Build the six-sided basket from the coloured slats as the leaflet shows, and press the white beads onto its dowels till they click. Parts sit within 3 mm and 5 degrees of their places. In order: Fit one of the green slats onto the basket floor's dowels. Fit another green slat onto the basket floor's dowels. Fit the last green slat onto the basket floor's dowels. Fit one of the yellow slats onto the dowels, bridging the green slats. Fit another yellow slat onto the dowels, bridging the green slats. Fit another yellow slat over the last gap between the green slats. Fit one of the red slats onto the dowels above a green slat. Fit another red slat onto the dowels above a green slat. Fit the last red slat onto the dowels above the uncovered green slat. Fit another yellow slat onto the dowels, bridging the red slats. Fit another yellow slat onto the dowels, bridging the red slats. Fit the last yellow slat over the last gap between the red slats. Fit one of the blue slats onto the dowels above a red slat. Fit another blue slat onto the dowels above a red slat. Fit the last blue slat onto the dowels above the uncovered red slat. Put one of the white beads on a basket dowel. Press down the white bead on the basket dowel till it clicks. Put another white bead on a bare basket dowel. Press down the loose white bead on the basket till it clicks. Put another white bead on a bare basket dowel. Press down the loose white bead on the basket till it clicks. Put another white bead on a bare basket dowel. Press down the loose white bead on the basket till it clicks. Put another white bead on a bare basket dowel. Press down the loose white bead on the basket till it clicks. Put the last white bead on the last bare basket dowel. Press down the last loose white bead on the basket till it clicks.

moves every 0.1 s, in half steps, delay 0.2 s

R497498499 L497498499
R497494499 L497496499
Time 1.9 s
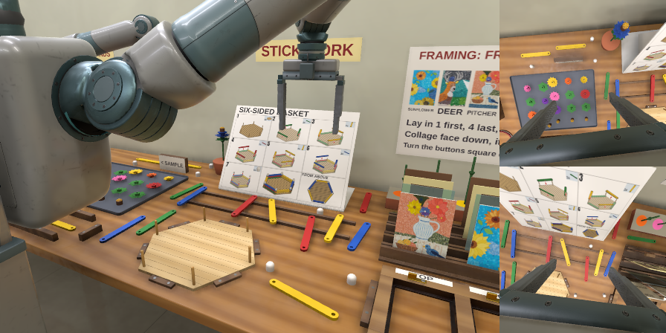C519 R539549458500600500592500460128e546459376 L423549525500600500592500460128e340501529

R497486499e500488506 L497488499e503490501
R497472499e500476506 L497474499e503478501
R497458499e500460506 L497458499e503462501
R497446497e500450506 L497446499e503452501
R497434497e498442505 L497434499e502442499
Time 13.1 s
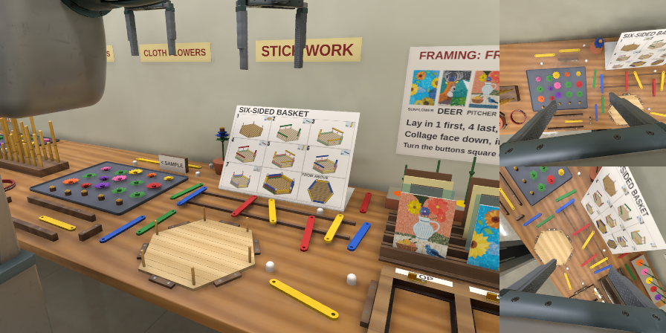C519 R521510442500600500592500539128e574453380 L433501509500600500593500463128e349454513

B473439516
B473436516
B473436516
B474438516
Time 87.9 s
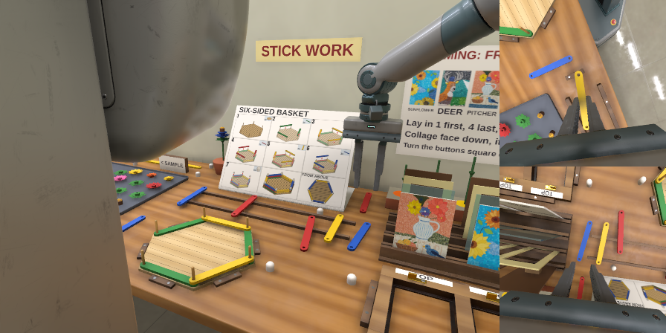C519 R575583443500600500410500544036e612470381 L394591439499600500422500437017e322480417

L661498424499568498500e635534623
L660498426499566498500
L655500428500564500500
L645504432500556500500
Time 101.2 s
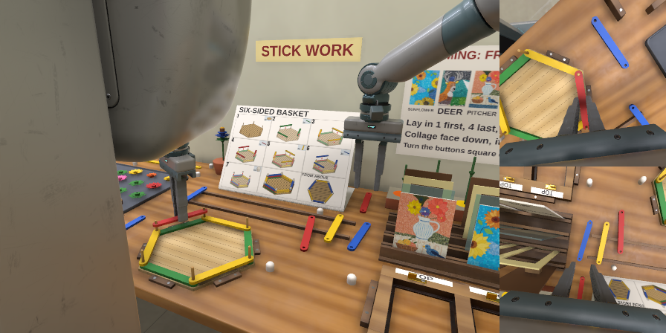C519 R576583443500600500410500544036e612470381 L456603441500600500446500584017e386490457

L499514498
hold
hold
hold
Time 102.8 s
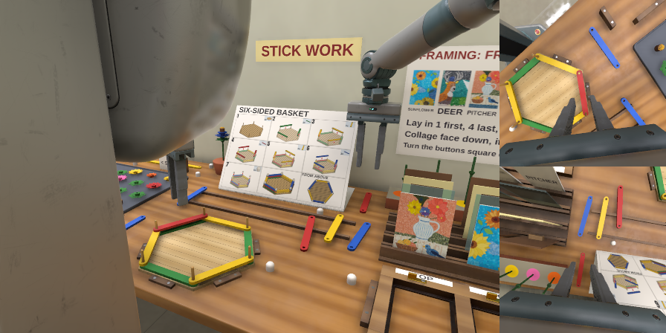C519 R584576465500600499410500544036e604470391 L456587441500600500446500584036e383479457

L499478498
hold
hold
hold
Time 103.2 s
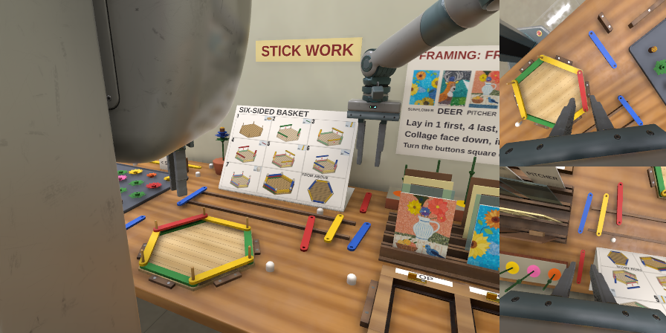C519 R584575467500600500410500544036e603470392 L456583441500600500446500584036e383476458

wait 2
R499518498
R499542498 L497498499
R499578496
R499600496e476564520
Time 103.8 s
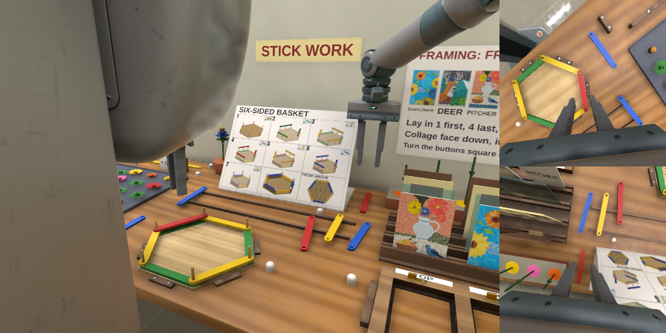C519 R584579467500600500410500544036e603472393 L456583441500600500446500584036e383476458

R499604498
R499592498
R499570498
R499550496
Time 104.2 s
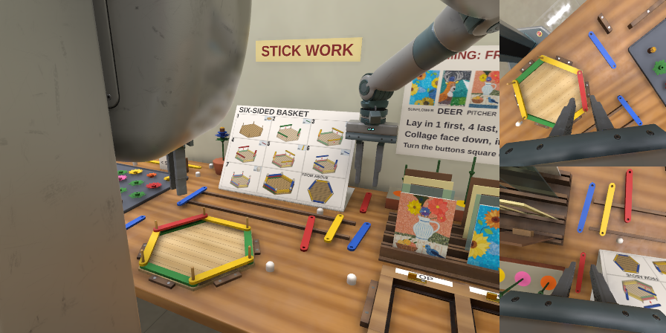C519 R584596467500600499410500544036e600482396 L456583441500600500446500584036e383476458

R499532498
R499520498
R499510498
hold
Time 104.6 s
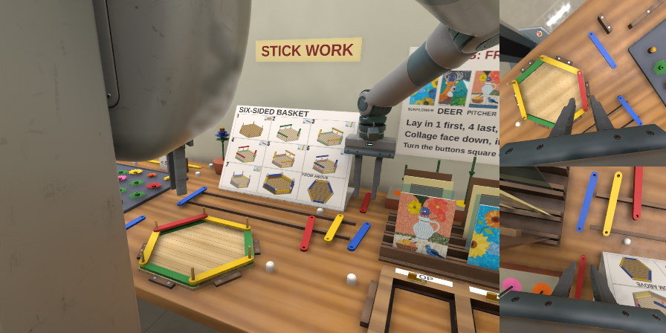C519 R584602467500600499410500544036e598487396 L456583441500600500446500584036e383476458

hold
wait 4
R499514498500500500491
R499530496
R499544496
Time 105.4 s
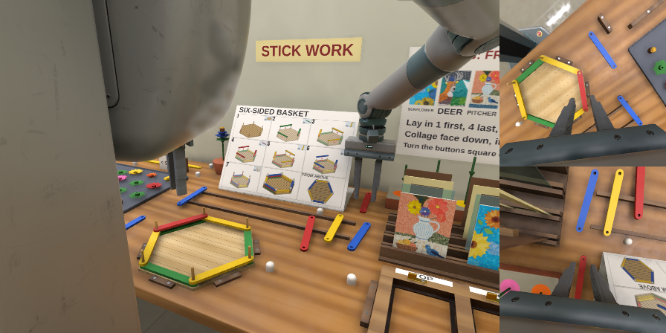C519 R584602467500600500410500544028e598488396 L456583441500600500446500584036e383476458

R499546496e478534511
R499532498
R497518499
L499498498
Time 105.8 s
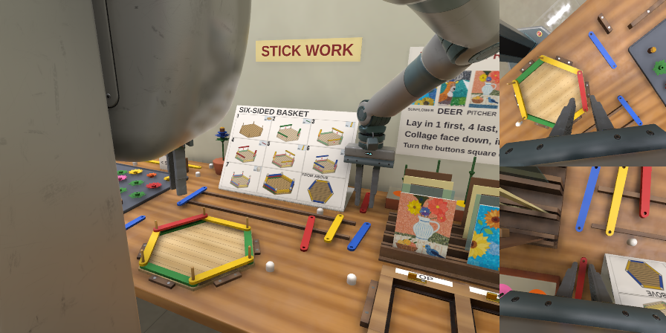C519 R584609466500600499410500544027e595493398 L456583441500600500446500584036e383476458

hold
hold
R499498496502500499473
hold
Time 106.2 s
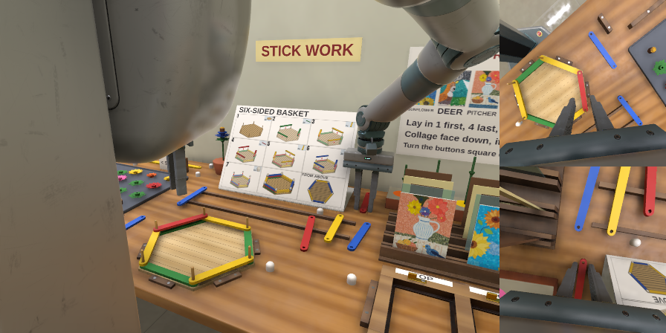C519 R584610467500600500410500544027e595493398 L456583441500600500446500584036e383476458

hold
hold
hold
hold
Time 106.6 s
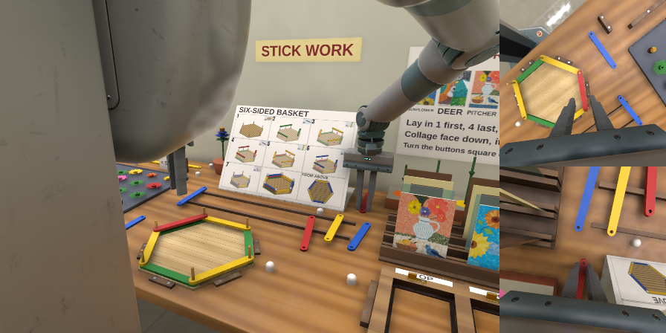C519 R584610467500600500410500544017e595493398 L456583441500600500446500584036e383476458

R501476497
R501452497
R498422494
R492408486498498501500e525436486
R481412456498496501500
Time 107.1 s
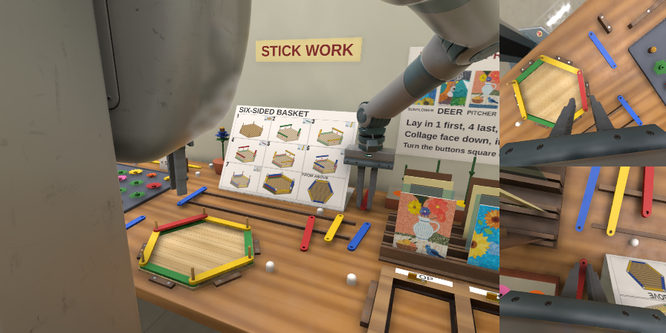C519 R584603466500600501410500544017e598489396 L456583441500600500446500584036e383476458

R467428421498492501500
R450452384498488501500
R435468362499482503500e561478426
R424482351499478503500
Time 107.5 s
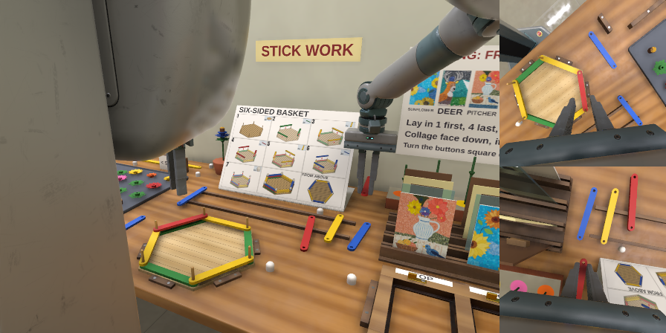C519 R579592454501600500408500540017e605478390 L456583441500600500446500584036e383476458

R414492351499476503500
R401494358498476501500
R390498367498474501500
R377498379498474501500
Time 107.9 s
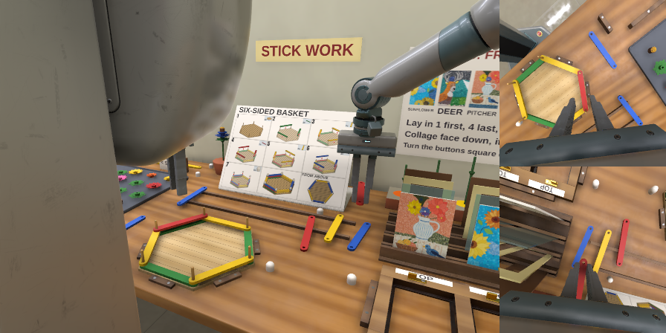C519 R567591433500600501404500529017e613476379 L456583441500600500446500584036e383476458

R366498394498474501500e475518536
R355498411498474501500e452524564
R346500425500474500500e433528587
R340500443500474500500e414542598
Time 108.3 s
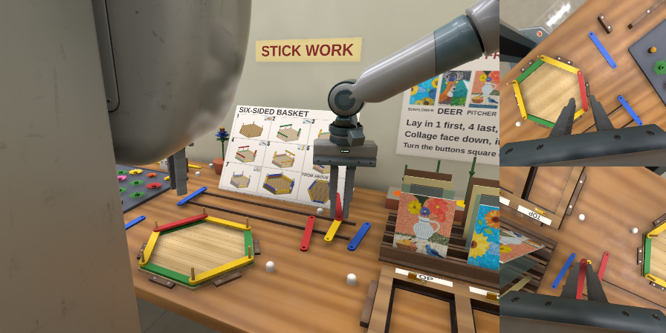C519 R544591414500600500401500513017e611479382 L456583441500600500446500584036e383476458

R336500455500476500500e396544608
R342502465499480503500
R352504474499484503500
R376510480501488502500
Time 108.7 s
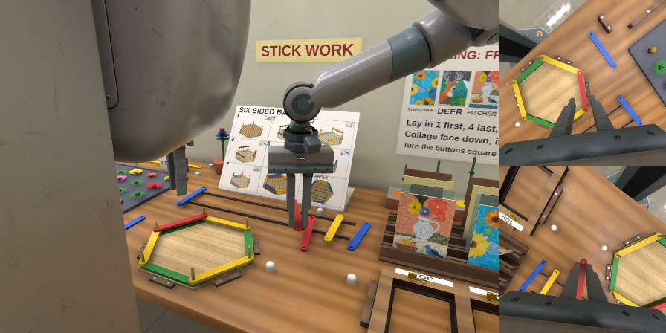C519 R521591408501600500400501501017e595486399 L456583441500600500446500584036e383476458

R402514485
R432520492
R459522495500498500500
R481522497
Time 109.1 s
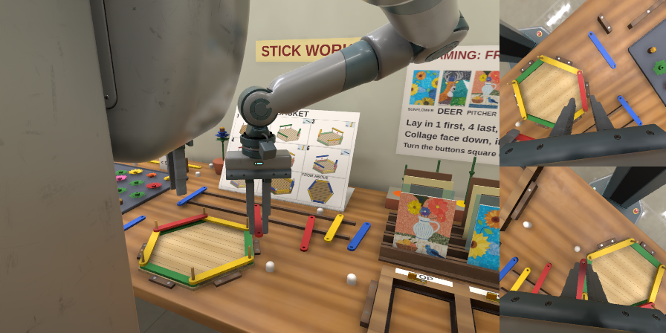C519 R503593405500600500400500496017e580493409 L456583441500600500446500584036e383476458

R494518496
hold
hold
hold
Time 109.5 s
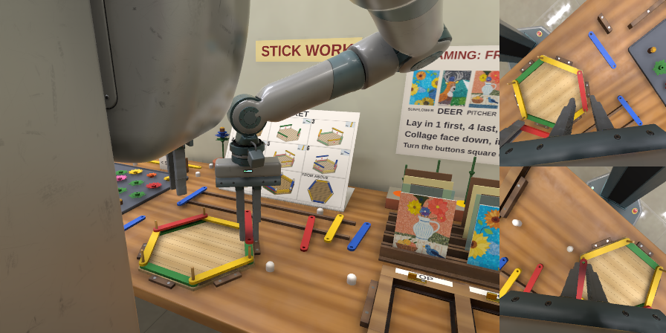C519 R501597405500600500400500495017e578496410 L456583441500600500446500584036e383476458

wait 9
R502500499
hold
hold
hold
hold
R499500498
R500504500
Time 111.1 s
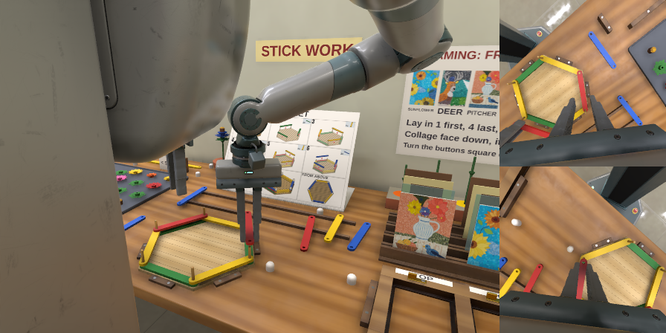C519 R501597405500600500400500495017e578496410 L456583441500600500446500584036e383476458

R500506500
R500508500
R500508500
R499510498
R499512498
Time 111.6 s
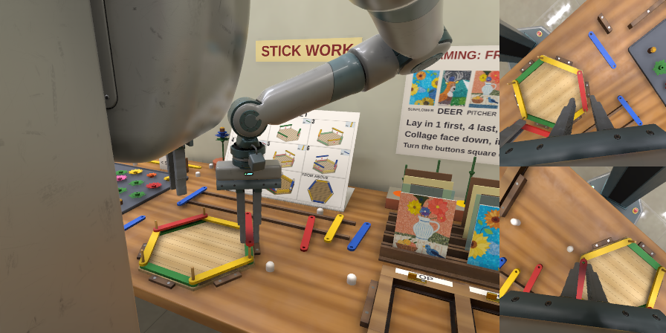C519 R501598406500600500400500495017e578496410 L456583441500600500446500584036e383476458

R499514498
R501514497
R501516497
R501514497
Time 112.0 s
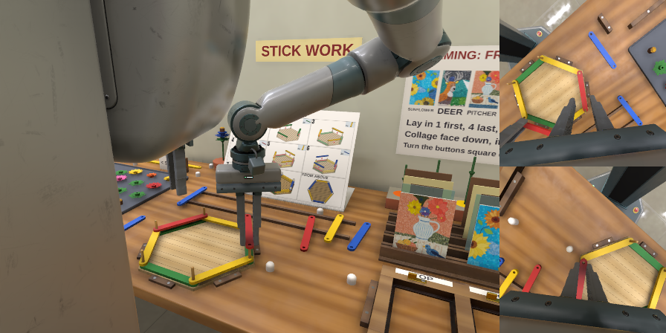C519 R501600406500600500400500495017e577498410 L456583441500600500446500584036e383476458

R499514498
R499514498
R499514498
R501514497
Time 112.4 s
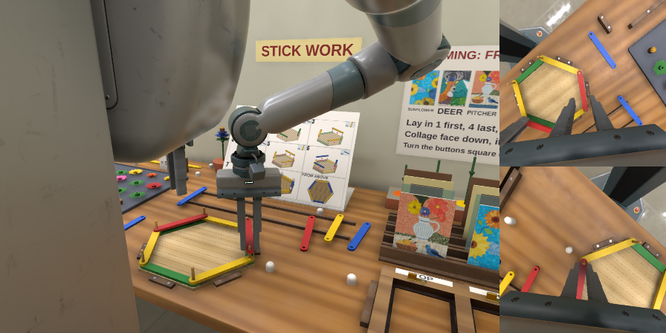C519 R501603406500600500400500495017e577500409 L456583441500600500446500584036e383476458

R501514497
R501512497
hold
hold
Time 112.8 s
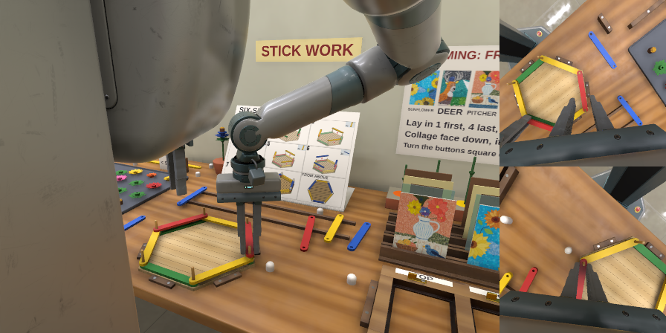C519 R501605406500600500400500495017e577501409 L456583441500600500446500584036e383476458

hold
R499500498500500500511
hold
hold
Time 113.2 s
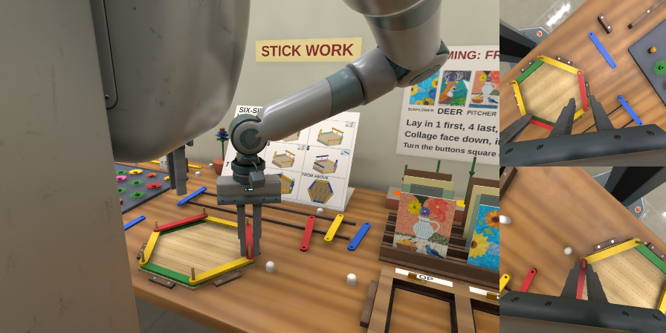C519 R501606406500600500400500495017e577502409 L456583441500600500446500584036e383476458

hold
hold
R501482497
R502462499500500500508
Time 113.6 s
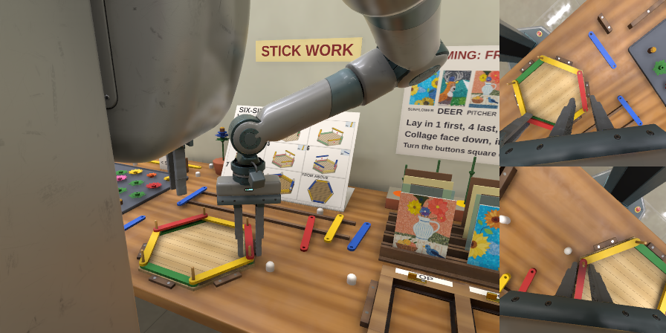C519 R501606405500600500400500495028e577502409 L456583441500600500446500584036e383476458

R509438505503502501500
R517424510503504501500
R545428532504512500500
R577444554504522500500
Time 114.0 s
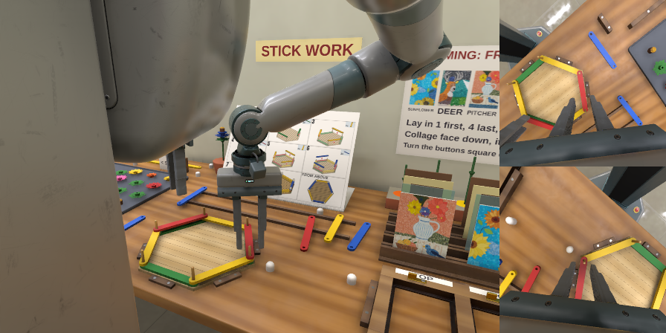C519 R502598406500600501400500496036e579496409 L456583441500600500446500584036e383476458

R608466573508530499500
R626482586508536499500
R629498587510536498500
R621510583510534498492
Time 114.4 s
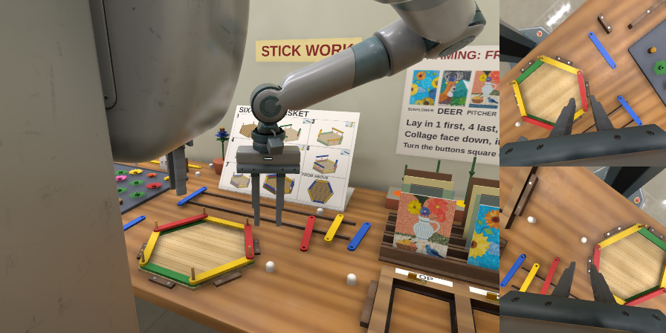C519 R519591419500600505401500513036e592487402 L456583441500600500446500584036e383476458

R600524568508528499500
R577532554507522497500
R552536533506514498500
R529536519504508499508
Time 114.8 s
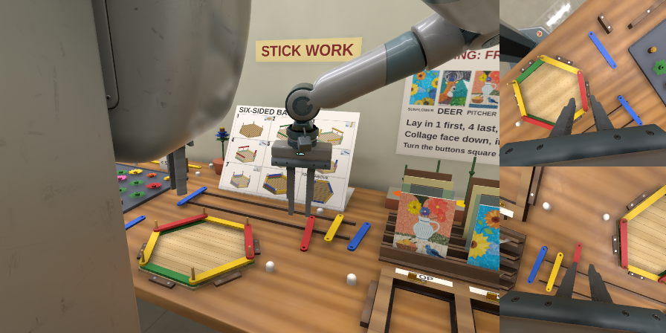C519 R535595430502600508404500528028e601486394 L456583441500600500446500584036e383476458

R514528508
R505520502
R500512500
hold
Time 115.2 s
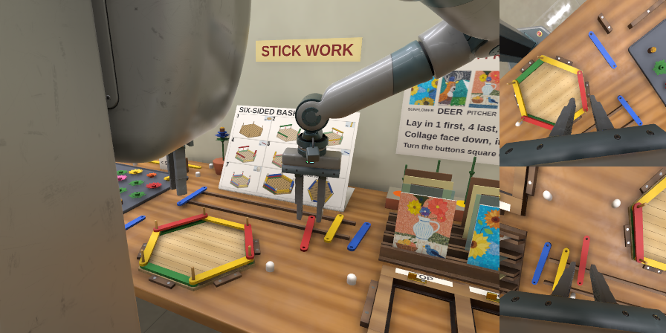C519 R538599432503600509405500531036e601489392 L456583441500600500446500584036e383476458

hold
hold
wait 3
R499514498500500500491
R497530499
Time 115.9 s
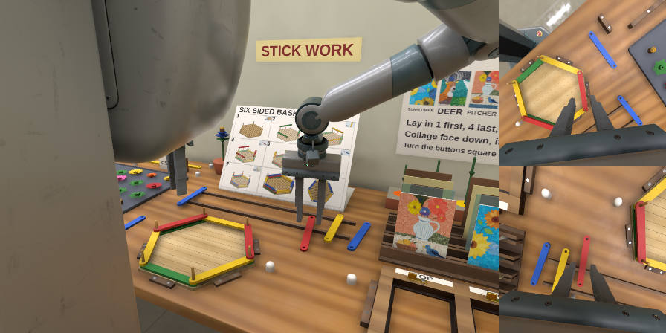C519 R538600432503600509405500531036e601489392 L456583441500600500446500584036e383476458

R497544497
R497544497
R499532496
R499518498
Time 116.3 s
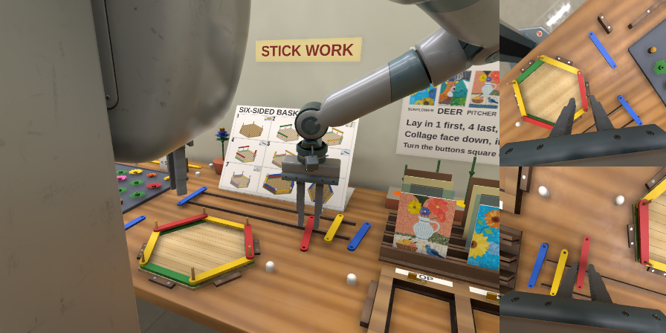C519 R538605432503600509405500531027e600493393 L456583441500600500446500584036e383476458

R499506498e494500507
hold
hold
R499498498500500500473
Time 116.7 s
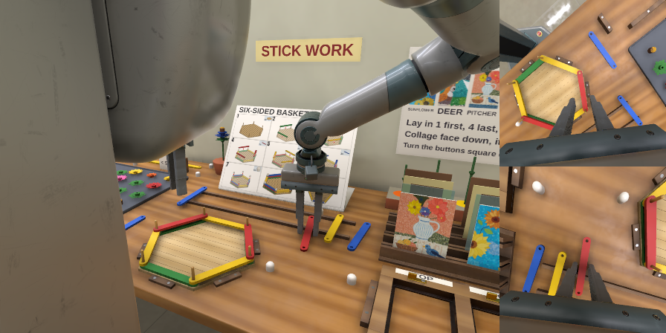C519 R538609432503600509405500531027e599494393 L456583441500600500446500584036e383476458

hold
hold
hold
hold
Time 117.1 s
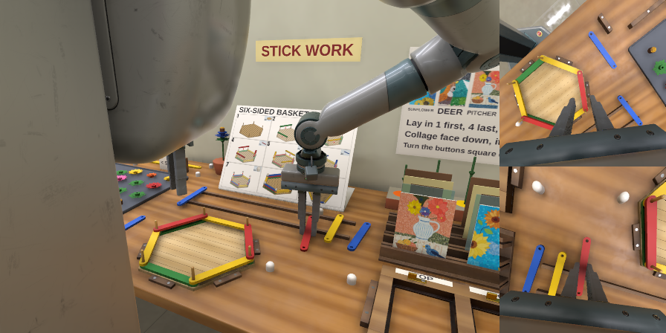C519 R538609432503600509405500531017e599494393 L456583441500600500446500584036e383476458

hold
R499474498 L483498511
R493450494500496500500 L466498524
R470420484500484500500 L450498537
R441406470497466499500 L444498539
R400416449496446500500 L449498535
R370438433493428498500 L462498528e466488490
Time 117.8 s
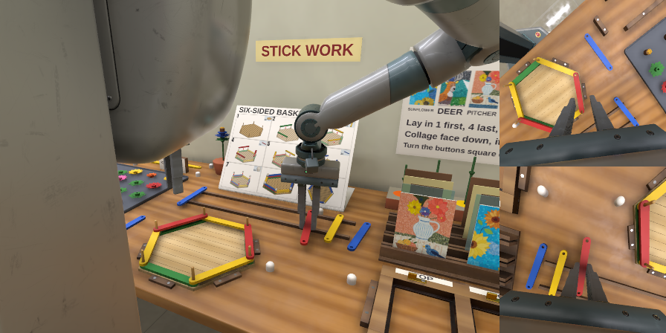C519 R534599430502600510403499524017e600488394 L450583446500600500446500584036e376475456

R351466421493418498500 L473500519e478490494
R343484418493412498500 L484500513
R340494415493412498500 L490498506
R337496414493412498500
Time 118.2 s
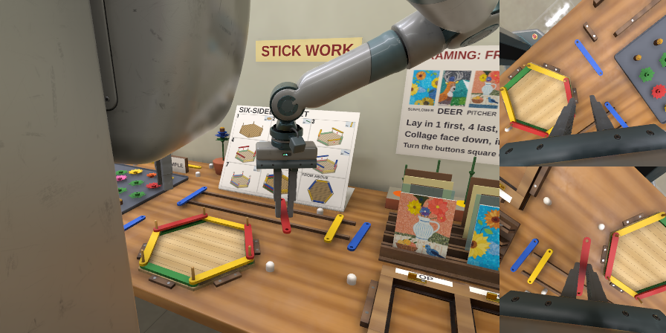C519 R515591421500600507401501488017e587485407 L445583450500600500446500584036e371473454

R339498413493412498500
R340498415495414498500
R347502416495416498500 L501498497
R355504422495424498500
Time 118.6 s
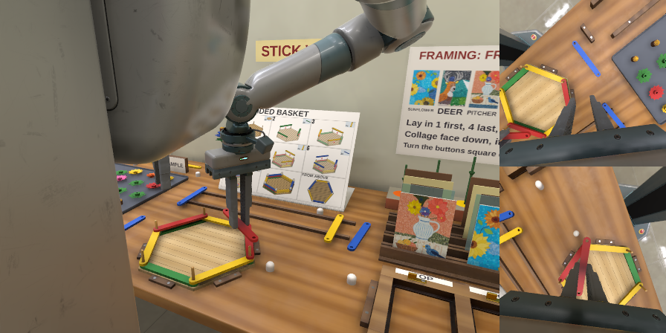C519 R489591407499600503419501441017e560487421 L444583451500600500446500584036e371473454

R377510432497442499500
R399516445497462499500
R431524461500480500500
R458528476
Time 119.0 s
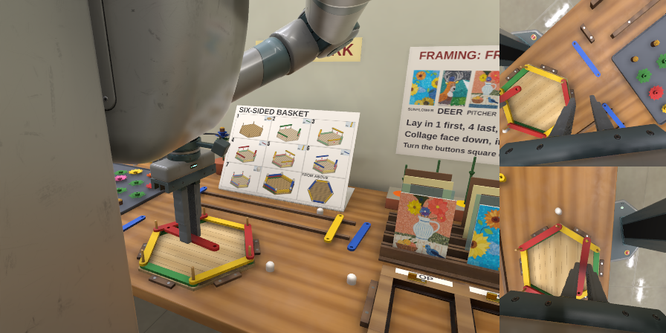C519 R466592395500600500448500414017e533490427 L444583451500600500446500584036e371473454

R480524488501496502500
R493520494
hold
hold
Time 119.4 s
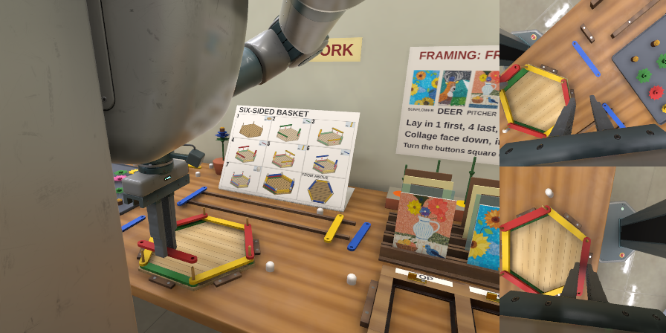C519 R458596392500600500454500411017e526494426 L444583451500600500446500584036e371473454

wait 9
L503498497
hold
hold
R502500499
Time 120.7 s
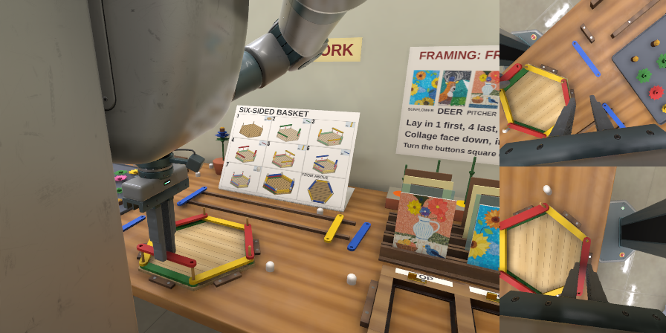C519 R458597392500600500454500411017e526495426 L444583451500600500446500584036e371473454

R502502499
R502504499
R501506497
R501508497
